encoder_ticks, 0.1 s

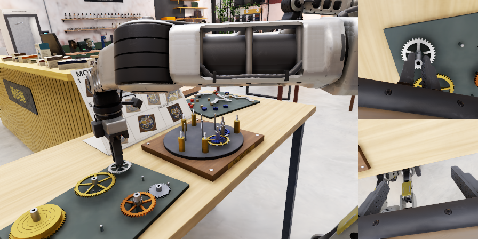R joints 122 69 -105 123 -72 97 -126, 345 -274 210, 0 0 -100, 0 -100 0, 110. L joints 95 44 -111 66 -79 76 -86, 547 343 56, 0 0 -100, -97 25 0, 13. Torso joints 424. Base. Camera 33 614 363, 66 -66 -36, -72 -68 -7
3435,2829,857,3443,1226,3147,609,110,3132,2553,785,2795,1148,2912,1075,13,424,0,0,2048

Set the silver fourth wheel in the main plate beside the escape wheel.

3433,2830,855,3445,1223,3144,609,110,3180,2559,789,2807,1160,2958,1079,0,426,0,0,2048
